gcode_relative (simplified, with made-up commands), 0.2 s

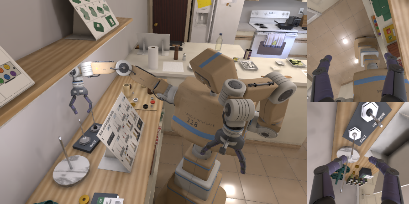R 387 -645 239, 26 25 -93, -72 70 -1, 53, tips 0 -35 146, 0 35 146. L 379 157 341, 0 0 -100, 0 -100 0, 126, tips 0 75 146, 0 -74 147. Base. Camera 890 187 902, -69 -45 -56, -55 83 1

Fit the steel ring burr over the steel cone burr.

T1 G91 G1 X-47.3 Y-8.1 Z0.9 A0.7 B-0.3 C2.9 S53.3
T2 G91 G1 X-1.1 Y-0.3 Z0.3
